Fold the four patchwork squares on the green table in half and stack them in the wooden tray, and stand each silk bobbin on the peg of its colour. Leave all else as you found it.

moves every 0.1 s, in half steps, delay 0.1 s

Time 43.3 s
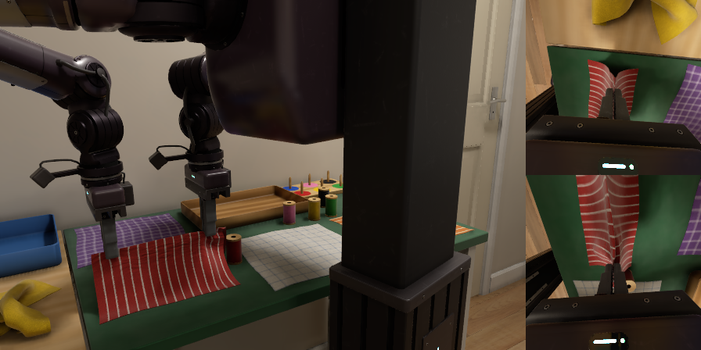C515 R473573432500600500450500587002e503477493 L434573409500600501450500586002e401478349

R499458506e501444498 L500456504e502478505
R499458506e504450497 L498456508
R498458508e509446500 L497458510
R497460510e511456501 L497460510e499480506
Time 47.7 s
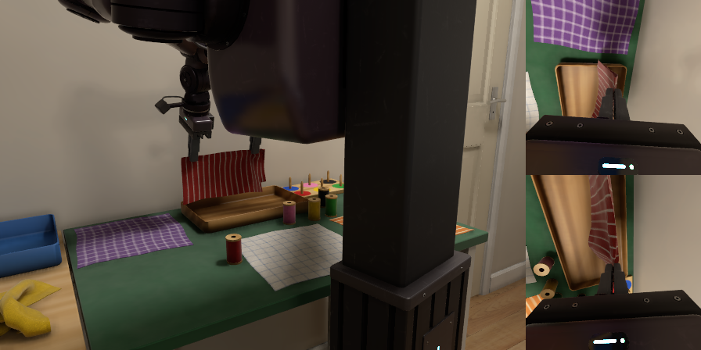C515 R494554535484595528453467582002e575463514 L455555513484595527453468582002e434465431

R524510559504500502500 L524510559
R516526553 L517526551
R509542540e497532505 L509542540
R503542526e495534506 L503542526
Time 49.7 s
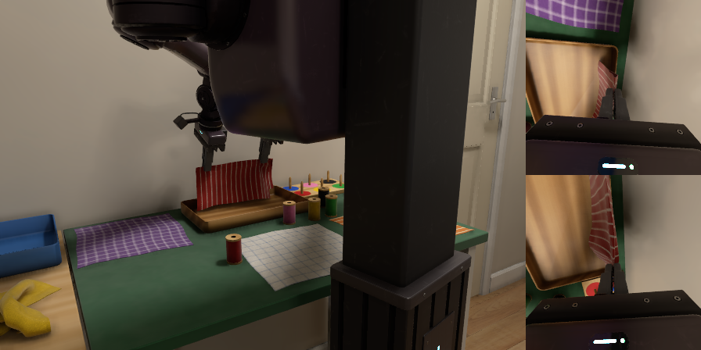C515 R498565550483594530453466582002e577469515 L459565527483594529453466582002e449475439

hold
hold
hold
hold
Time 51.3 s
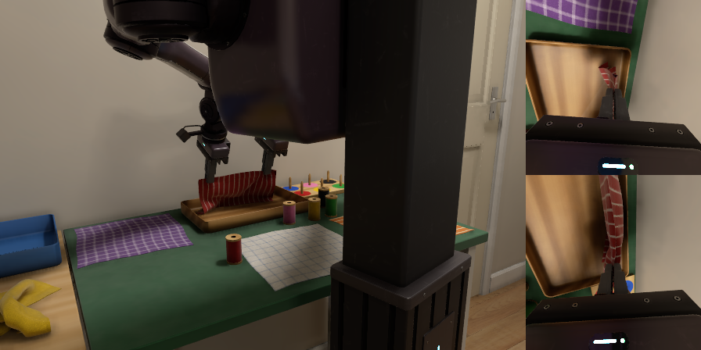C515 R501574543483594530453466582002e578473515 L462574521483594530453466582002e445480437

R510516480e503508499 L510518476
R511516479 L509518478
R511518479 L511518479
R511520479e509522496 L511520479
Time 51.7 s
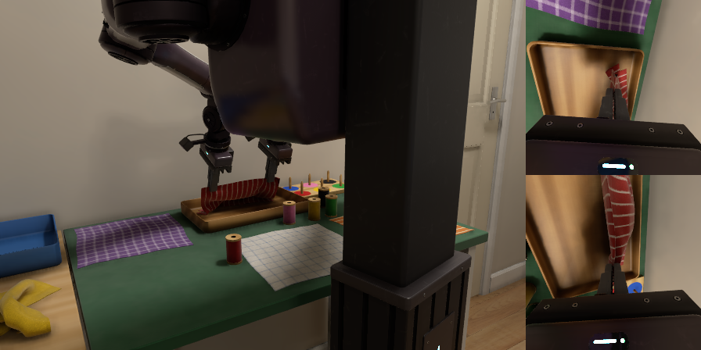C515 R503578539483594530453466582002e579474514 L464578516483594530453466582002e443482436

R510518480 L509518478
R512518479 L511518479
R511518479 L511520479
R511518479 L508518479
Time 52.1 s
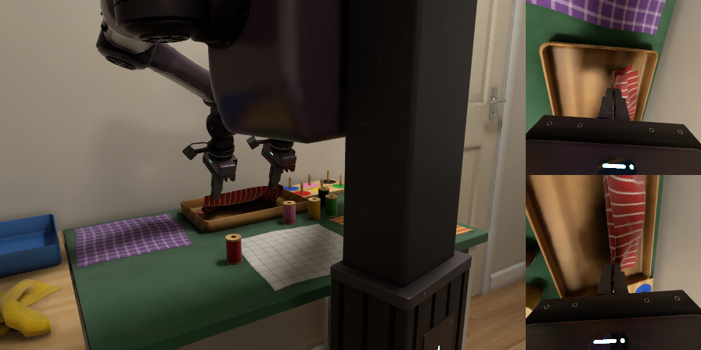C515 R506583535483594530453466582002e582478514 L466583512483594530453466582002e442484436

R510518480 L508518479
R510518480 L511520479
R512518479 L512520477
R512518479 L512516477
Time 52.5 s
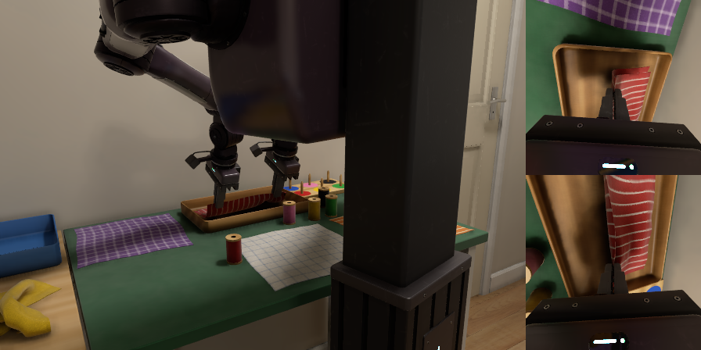C515 R508587531483594530453466582002e583480513 L469588508483594530453466582002e441487435

R512518477 L509516478
R511516479 L509518478
R508512484 L509514482
R506508487e508514497 L504508488
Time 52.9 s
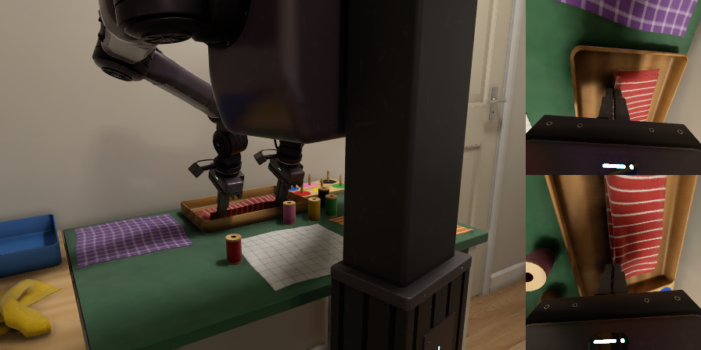C515 R510591527483594530453466581002e583481513 L471591504483594530453466582002e441489434

L502502492
hold
L499498497
hold
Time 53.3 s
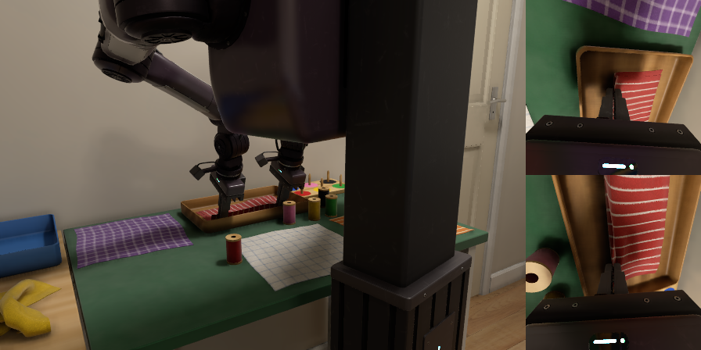C515 R511592527483594530453466581002e584483513 L471592504483594530453466582002e440489434

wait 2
R500498496
L501498498
hold
R499498497
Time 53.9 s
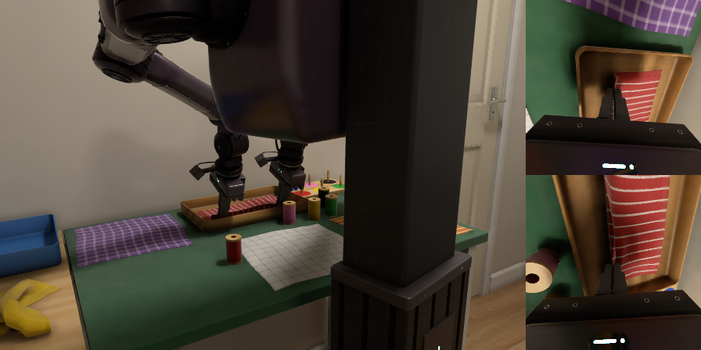C515 R511592526483594530453466581002e584483513 L471592504483594530453466582002e441489434

L499500497
hold
R499498497500500500534 L499498497500500500534
hold
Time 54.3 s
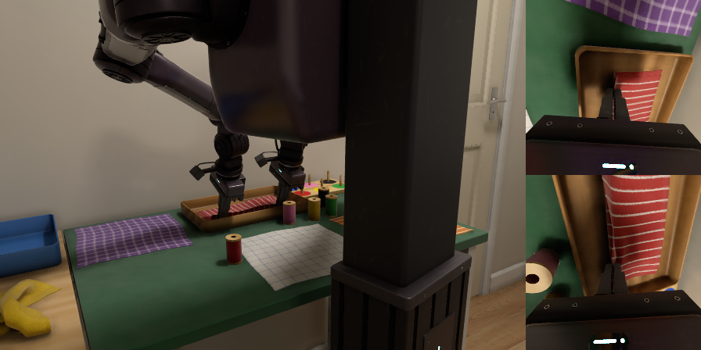C515 R510592526483594530453466582002e584483513 L471592504483594529453466582002e441490434

hold
hold
hold
hold
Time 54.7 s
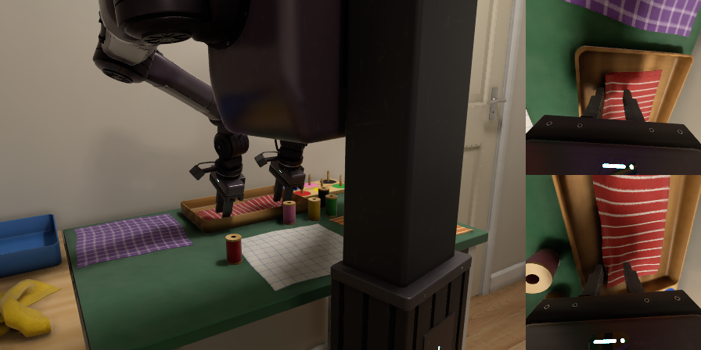C515 R510592526483594530453466582036e584483513 L471592504483594529453466582036e441490434

hold
hold
R503492495 L503490495
R505478489501500503500 L506476487501500498500
R509460487 L508460484
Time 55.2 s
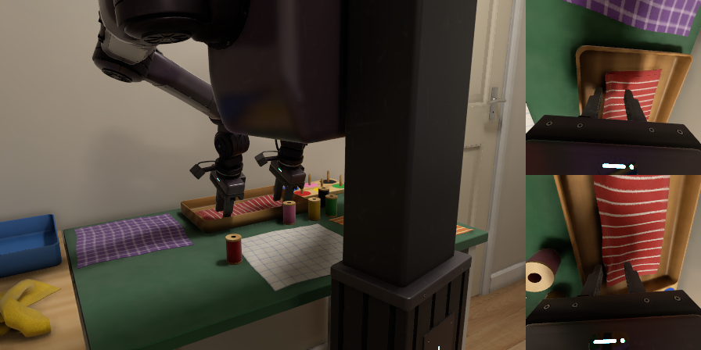C515 R511590526483594530453466582036e586482512 L472590503483594530453466582036e440488434

R510446485 L508446484
R503438486498500499500 L503440486
R493438487497500496500 L493438487496500498500e487464496
R483440489494500495500 L482442487493500496500e479462492
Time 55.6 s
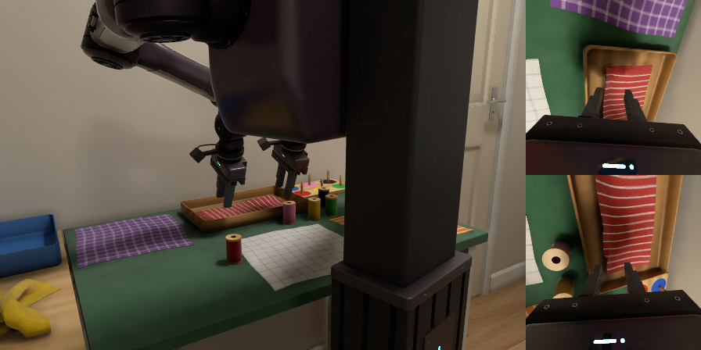C515 R512577523483594529453467582036e590479510 L472577500484594529453467582036e436481432

R473444487492500494500 L473444487491500496500
R471454486491500496500 L473454487490500493500
R478466487491500496500e466480514 L478466487492500494500
R488478492 L486480488495500497500
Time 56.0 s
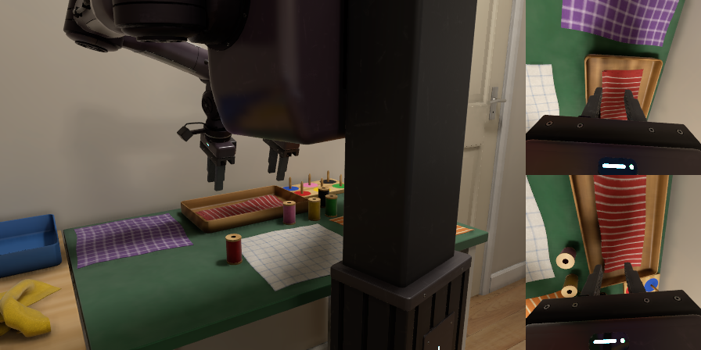C515 R506568520486597522452474584036e584475513 L467568498488597523452474584036e430475429

R496490496
L501498498
L501498498
hold
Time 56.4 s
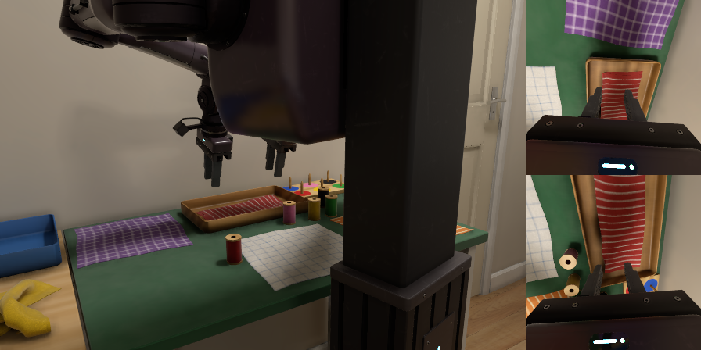C515 R506567520487597522452475584036e584474513 L466567498488597522452475584036e430475429

hold
hold
R497498496
hold
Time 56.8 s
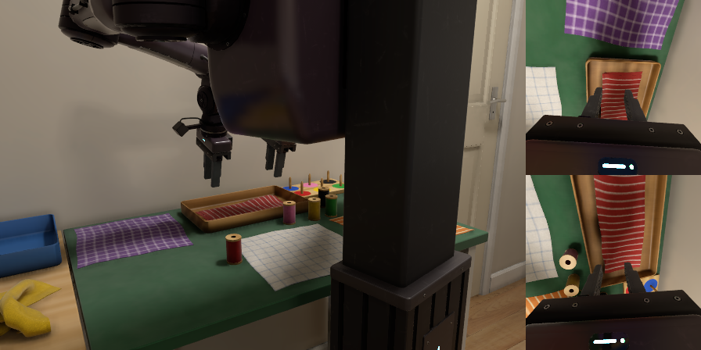C515 R505567520487597522452475584036e583474513 L466567498488597522452475584036e430475429

hold
hold
R480500486496500496510 L479500488495500497510
R457500474488502492500 L456500476489500495500
R435502465485502490500 L434502467487500491500
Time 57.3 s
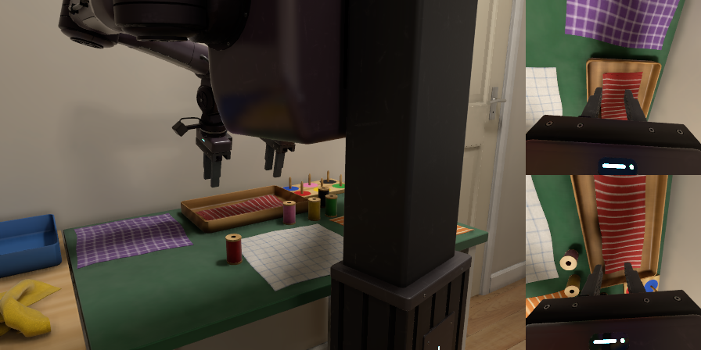C515 R503567518489598519452478585036e576474515 L464567496489598519452478585037e427475427

R424502460483502489500 L422504463485502490500
R420504458485502490500 L419504462484502492500e468496471
R422506459486502493500 L419504462484502492500e473490473
R421506461487500494500e396500493 L420506463486502493500
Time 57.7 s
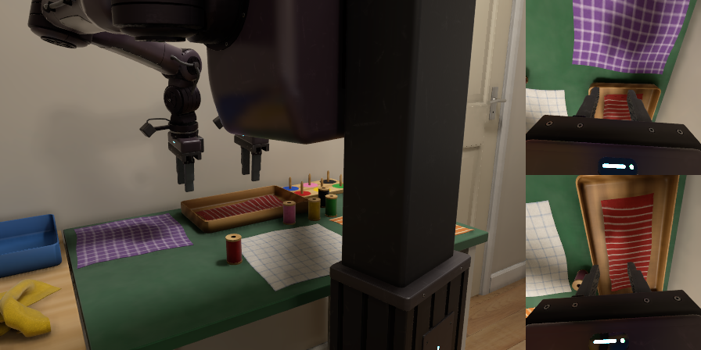C515 R486568510496600507452492587046e554475518 L446568489496600507451492587046e419474419

R422508463489502495500e394490483 L419508464489502495500
R419510466493502496500e399494479 L416510467493502496500
R418512468496502498500e408506474 L415512469
R415512469e412512470 L417512474500502500500
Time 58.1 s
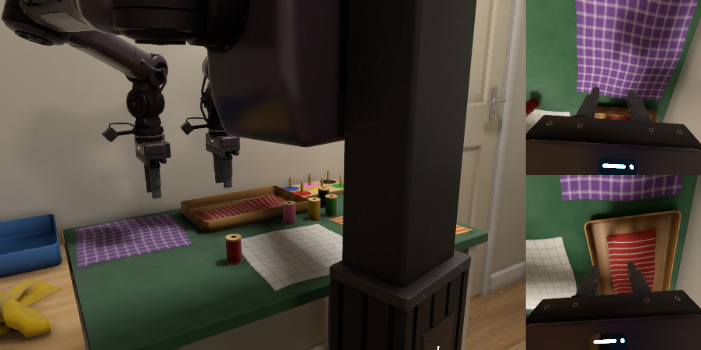C515 R468570503500600500453500588046e533473513 L428570482500600500453500588046e414473413

R420520472500502500500 L419520471
R419520473 L417520474500502500500
R424528473500502500500 L420526476
R428538475500502500500 L426536479499502502500
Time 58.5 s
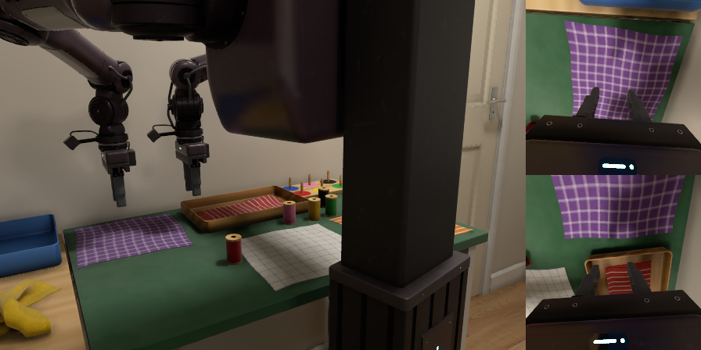C515 R450575497501600500454501589046e515479504 L410575476501600500454500589046e410475408

R435548479 L433546482
R453564486501502503500 L453564488
R474574494 L473574496
R491564500 L490564497
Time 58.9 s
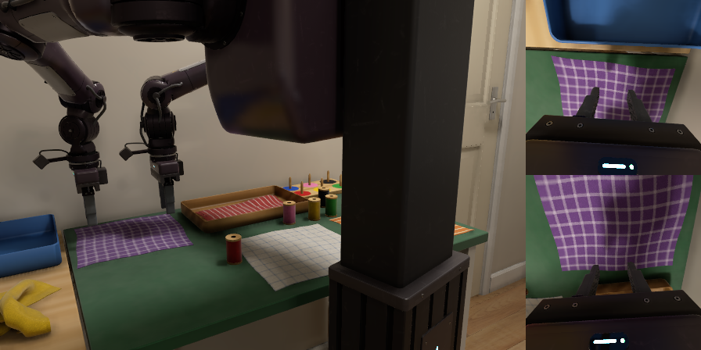C515 R437588493501600500455501590046e503488493 L396587473500600499455501589046e411484409

R499544502 L500542500
R502520501 L503520499502500501500
R503504499
hold
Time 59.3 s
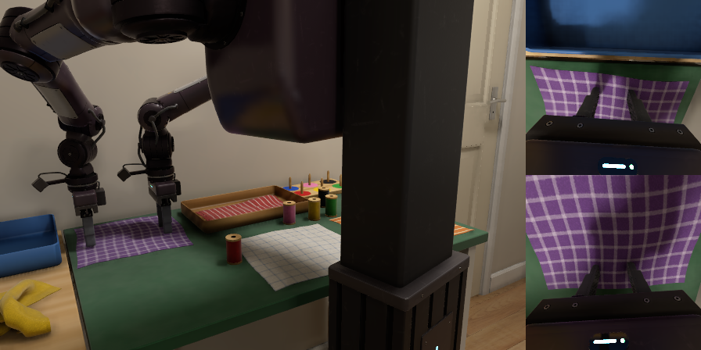C515 R435596493500600500455500589046e502492490 L395596473500600500455500589046e413488410

L503498499
hold
hold
R507498499
R511498501 L506498501
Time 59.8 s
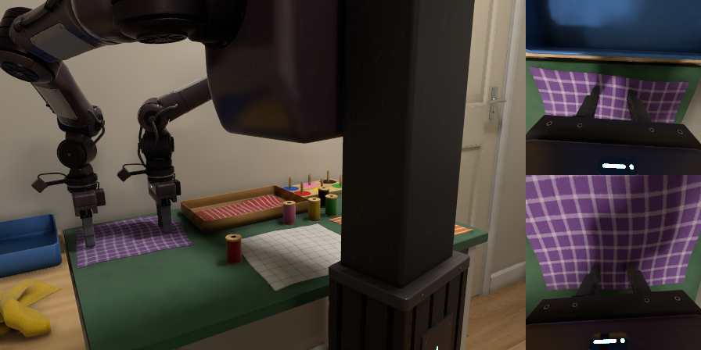C515 R435596493500600500455500589046e502492490 L395596473500600500455500589046e413488411

hold
hold
hold
hold
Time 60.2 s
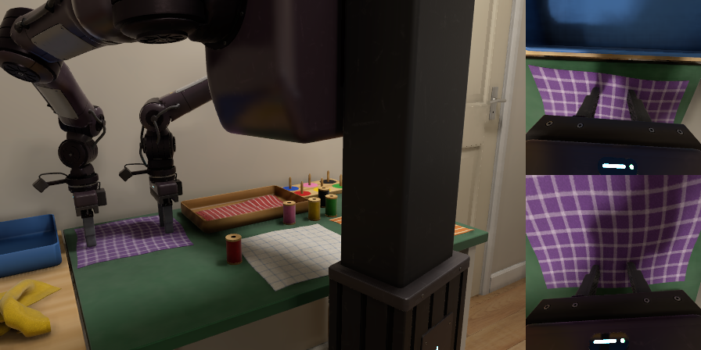C515 R436596494500600500455500590046e502492491 L395596473500600500455500589046e413488411

R503500499
R504502500 L504502497
R504504500
L503504499
hold
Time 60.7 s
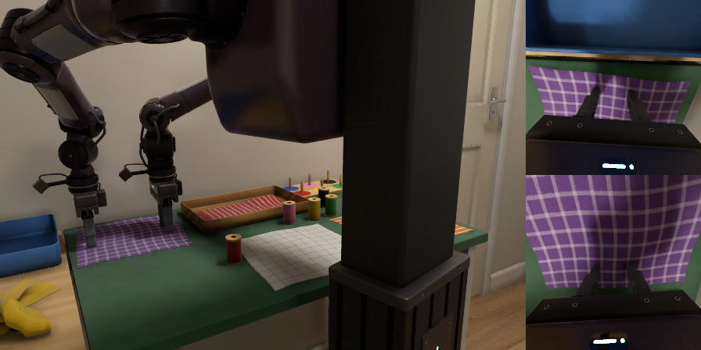C515 R436596494500600500455500590046e502492491 L396596473500600500455500589046e413488411

L503502499
L503504499
hold
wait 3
R503504499498500499492 L503502499500500500492
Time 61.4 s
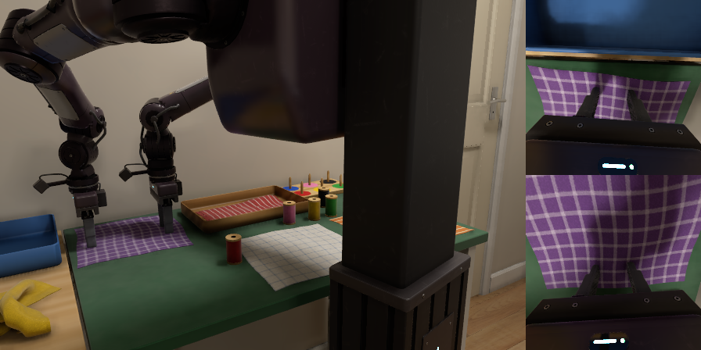C515 R436596494500600500455500590046e502493490 L396596473500600500455500589046e414488411

hold
hold
R505504498500500500492 L503504499
hold
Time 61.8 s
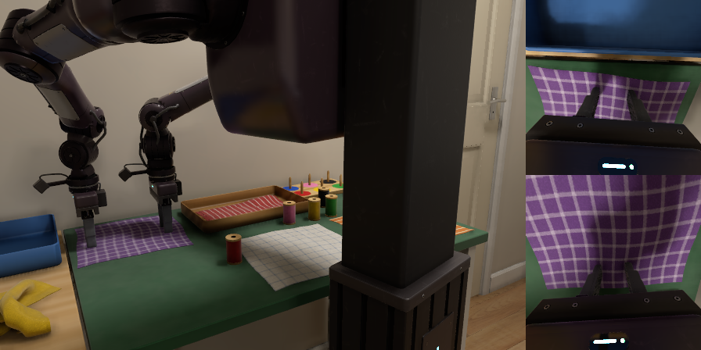C515 R436596494500600500456500590033e502493490 L396596474500600500455500589039e414488411

R506504496498500499492 L504502497500500500492
hold
R505504498498500499492 L502504496500500500492
hold
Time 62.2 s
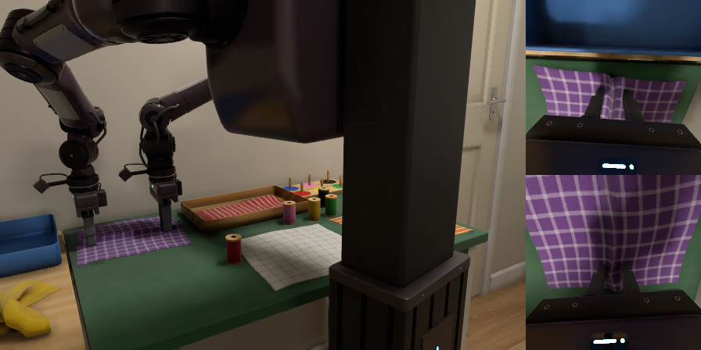C515 R436596494500600500456500590018e502493490 L396596474500600500455500589023e413488411

R506504496500500500492 L502504496500500500492
hold
R505504498498500499496 L502504496500500500493
hold
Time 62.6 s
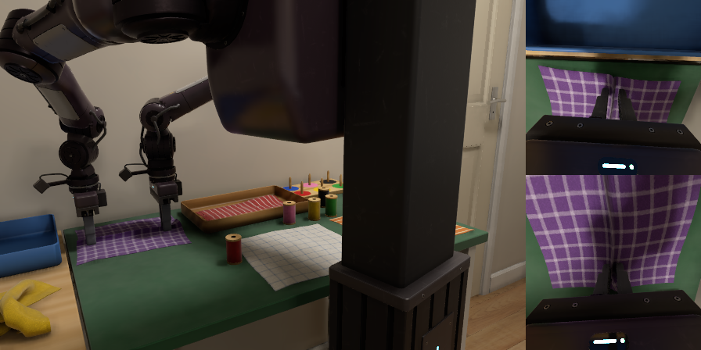C515 R436596494500600500455500590003e502493490 L396596474500600500455500589009e413488411

R505504498501500498497 L502504496500500500497
hold
R504502500 L502504496500500500497
hold
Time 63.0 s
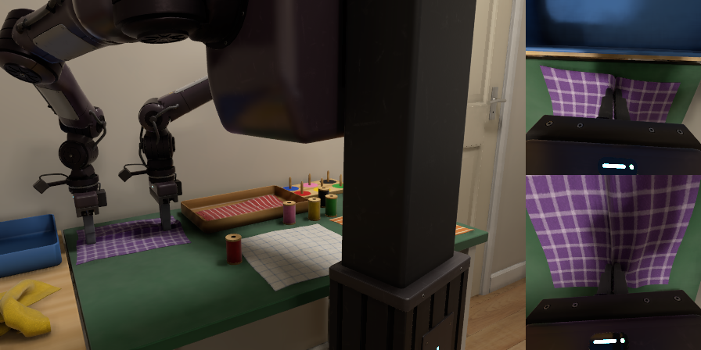C515 R436596494501600500455500589002e502493490 L396596474500600500455500589002e413488411

R504504500
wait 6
R504502500
hold
hold
R504488500 L502488496
R504470500 L502472496498500499500
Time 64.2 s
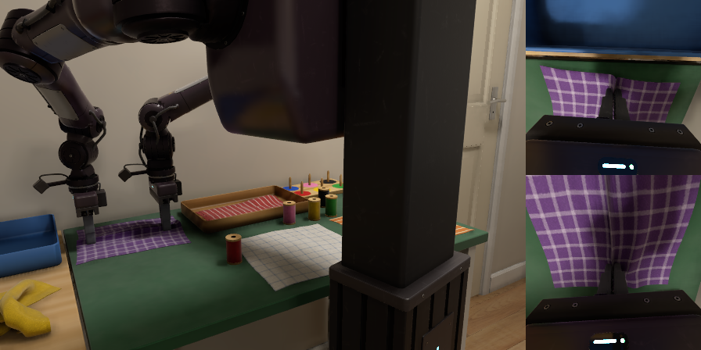C515 R436595494501600500455500589002e502492490 L396596473500600500455500589002e413488411

R504452500 L503452499
R505442498499500502500 L504440497
R507438499 L502436496
R506438501 L504436497
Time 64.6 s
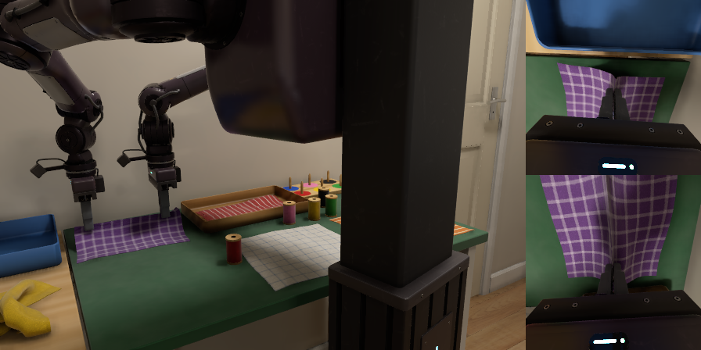C515 R436584494500600500455500590002e505486495 L396584473500600500455500589002e410481408

R504440502 L504438497499500502500
R504440502500500500500e500458504 L503440499501500503500
R505438503504500502500e504448506 L502440501504500502500
R507438504507498504500e508450506 L505438503505500503500
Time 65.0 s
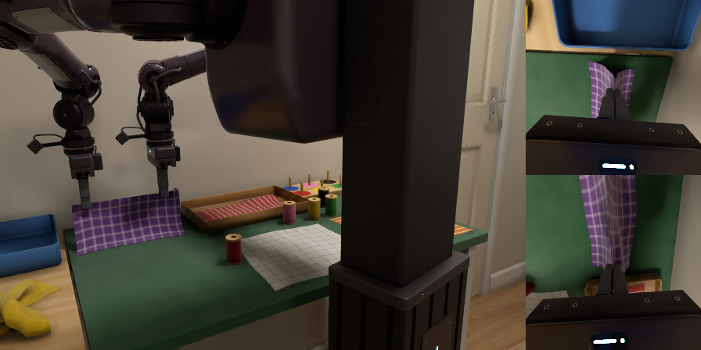C515 R436570494499600501455499589002e507476498 L396571474499600501455498589002e408474404

R510440507509498504500e509450504 L509438504509498504500
R515444514511498505500e514452507 L513442509511498505500
R527456522511500505500 L526454520513500506500
R539468533511500505500 L537468529510500507500
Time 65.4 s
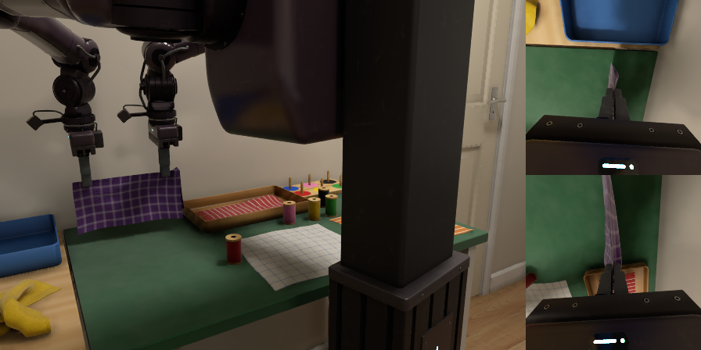C515 R439559497495600508455490589002e512466501 L399559476496599509455490589002e406468399

R545478540511498505500 L545478536508498506500
R548484542510498503500 L548484537509498504500e513494524
R549488540508500502500 L548488537509498504500e515494528
R548492537507500504500 L547492537507498504500
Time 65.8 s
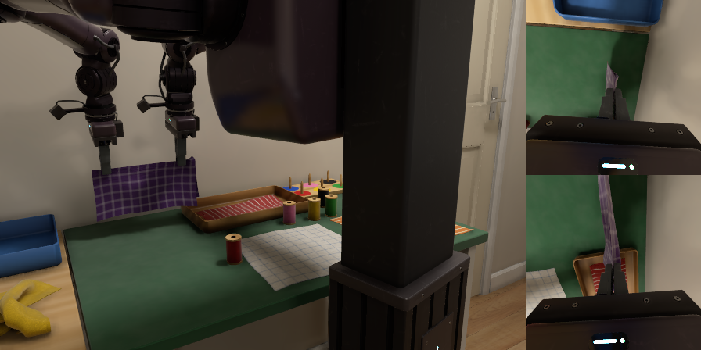C515 R449555506491598515454483587002e523462507 L408555485492598516454482587002e408466403

R548496537507498504500 L547496537507500504500
R547498539507498504500 L547500537506500505500
R547500539507500504500e544494515 L548500537506498505500
R547500539507500504500e544504515 L548500537507498504500
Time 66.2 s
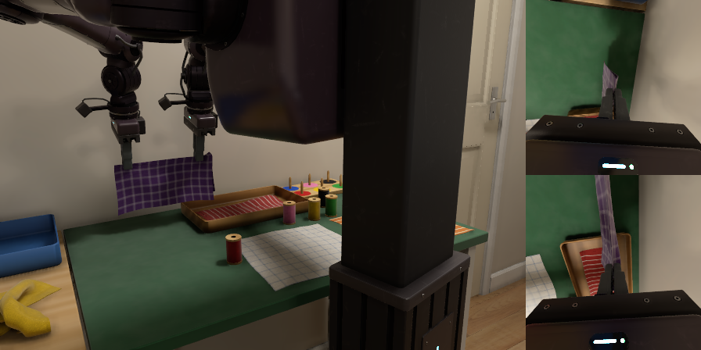C515 R459555515488597520454477586002e535461512 L419555493489597520454477586002e412467409

R547498539507498504500 L547500535507498504500
R547500539505498503500 L547500535507498504500
R546500538505500503500 L547500537507500504500
R546500538508500502500 L547500537505500503500
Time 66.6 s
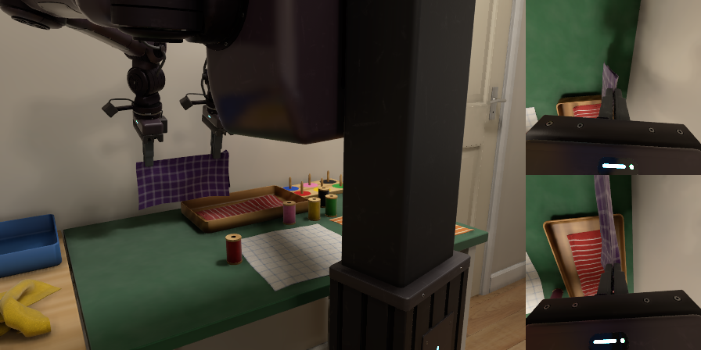C515 R469555524486596524454472584002e547462515 L429555502486596525454471584002e417468416

R546500538 L545500536505498503500
R546500538505498503500 L545500536505498503500
R546502538e548502502 L545502536e543504539
R546502538504500502500e545502500 L545502536504500502500
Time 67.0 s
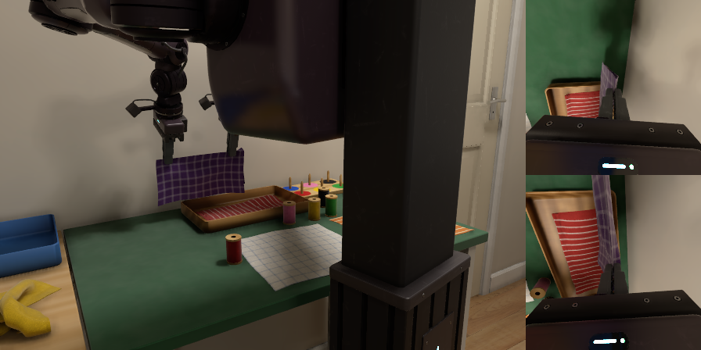C515 R479556533484595528454468583002e559462516 L439556511485595528454469583002e425469425

R543500539504500502500e538504499 L544500537
R543502539 L543502535504498502500
R541508538 L540508536
R539514537 L540514536
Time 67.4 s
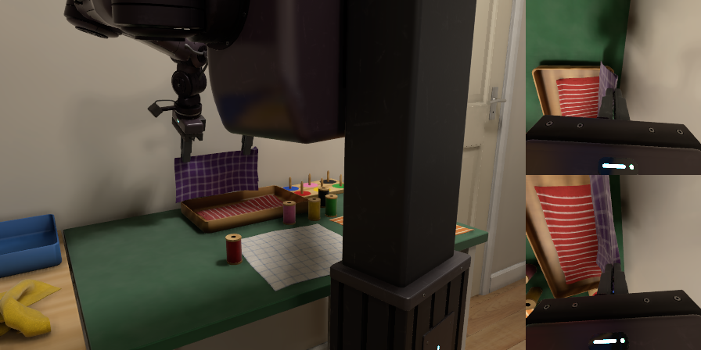C515 R488557542483594529454467582002e569464516 L449557520483594529453466582002e435471432

R536522536 L537524534
R533528532502498501500 L532528529
R526526524e513520500 L525526521
R517516515e508524502 L515516514
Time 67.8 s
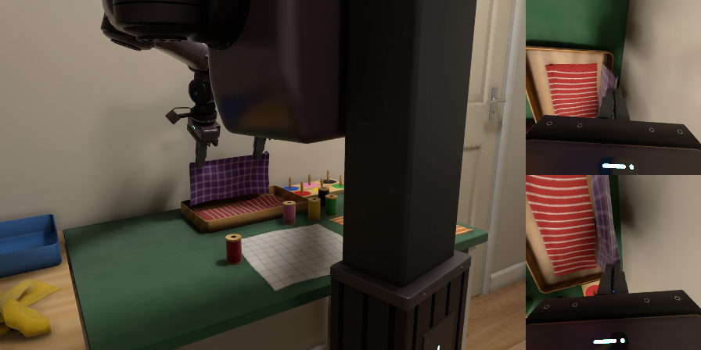C515 R495563550482594529453466582002e574467515 L456563527483594529453466582002e447477438

R508506506 L507508504
L501500498
hold
hold
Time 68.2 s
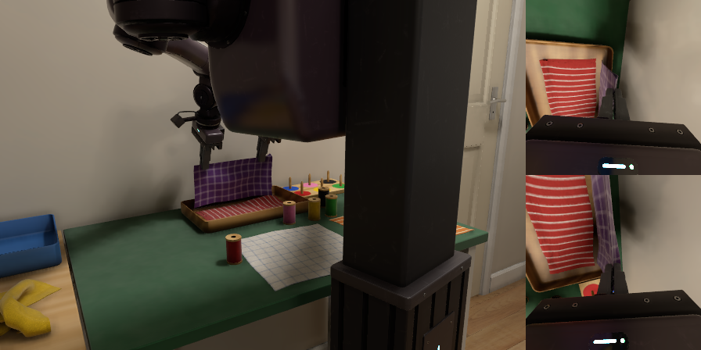C515 R496564551482594529453466582002e575469515 L457564528483594529453466582002e449478439

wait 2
R499498497 L499498493
R496496496 L497498492
hold
L498498495
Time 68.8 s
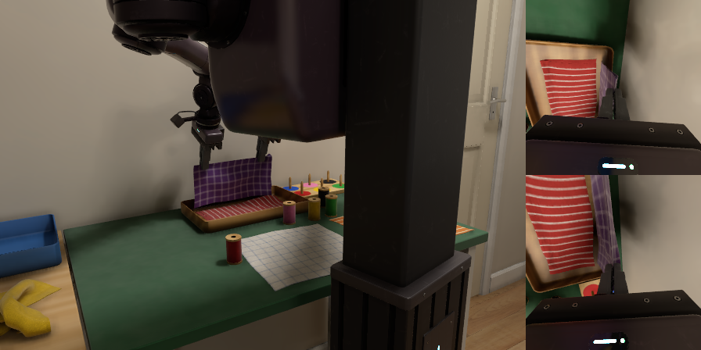C515 R496564551482594529453466582002e575469515 L457564528483594529453466582002e448477439

hold
R502498496
hold
hold
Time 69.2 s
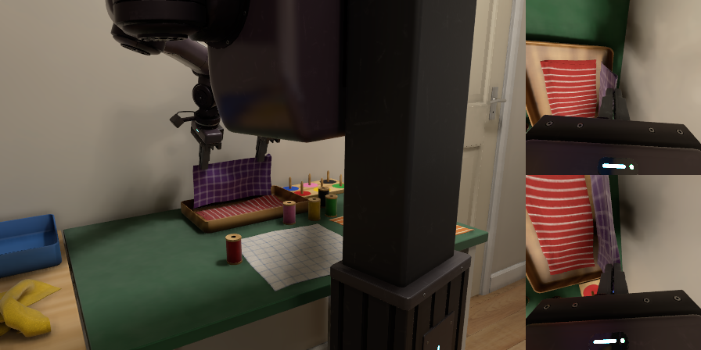C515 R496564551482594529453466582002e575469515 L456564528483594529453466582002e448477439

hold
hold
hold
R500506496 L501504494
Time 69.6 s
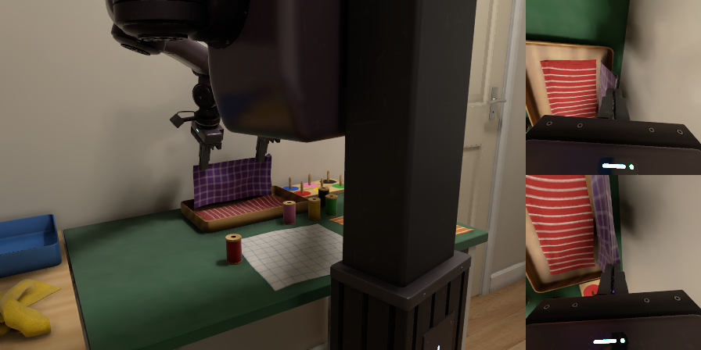C515 R496564551482594529453466582002e575469515 L456564528483594529453466582002e448477439

R502514492503500499500 L503512490501498503500
R507518486 L504518487
R510520480 L507518481
R511518479 L510516476
